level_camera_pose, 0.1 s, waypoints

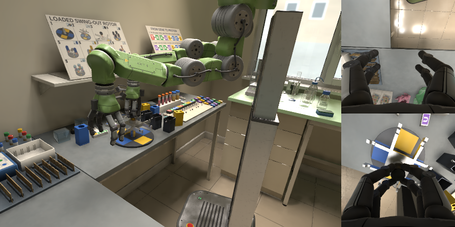R -161 394 993, 0 100 0, 18 0 98, 11, tips 19 -13 147, 18 14 146, -18 11 146, -18 -11 146. L -198 341 656, 0 100 0, 82 0 -57, 87, tips 18 52 147, 18 -51 146, -18 -51 147, -18 51 147. Base. Camera 527, 2 35 94, 100 -7 0
R460599498500600500518500598011t500500500i500500500m500500500r500500500 L451585414500600500582500443087t500500500i500500500m500500500r500500500 B500500500

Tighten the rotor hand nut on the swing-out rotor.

R460598498500600500518500598012t500499500i500501500m500501500r500499500 L451585414500600500583500444088i500499500m500499500
